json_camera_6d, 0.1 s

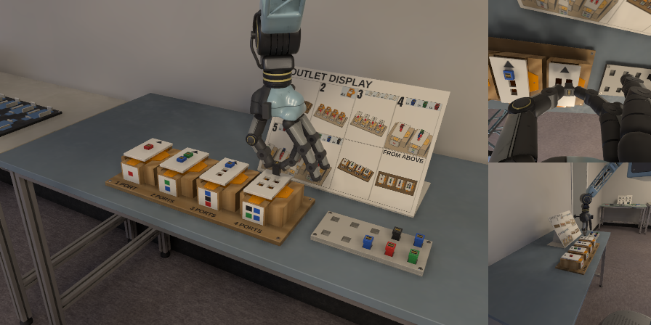R 75 -5 990, 3 90 43, 90 16 -41, 15, tips 0 -21 175, 30 100 175, 0 17 178, -30 99 175. Camera 577, 1 -89 -46
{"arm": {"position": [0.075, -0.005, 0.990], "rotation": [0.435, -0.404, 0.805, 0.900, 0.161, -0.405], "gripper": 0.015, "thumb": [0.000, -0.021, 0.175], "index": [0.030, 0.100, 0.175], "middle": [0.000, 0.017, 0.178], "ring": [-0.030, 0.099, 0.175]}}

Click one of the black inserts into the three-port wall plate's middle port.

{"arm": {"position": [0.044, -0.015, 1.000], "rotation": [0.066, -0.453, 0.889, 0.997, 0.005, -0.071], "gripper": 0.000, "thumb": [0.000, -0.012, 0.172], "index": [0.030, 0.099, 0.175], "middle": [0.000, 0.004, 0.172], "ring": [-0.030, 0.099, 0.175]}}
